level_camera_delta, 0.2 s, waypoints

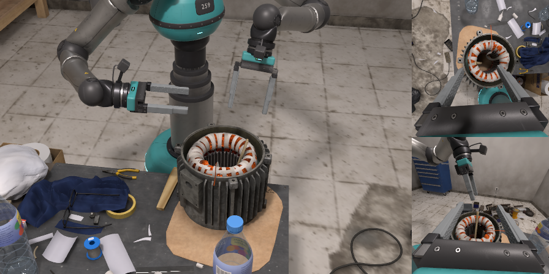R -55 632 985, 99 11 0, 0 1 -100, 80. L 111 668 1012, -18 93 -33, -98 -16 9, 80. Camera 1000, 0 61 80, 100 0 0

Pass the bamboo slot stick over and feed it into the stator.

done
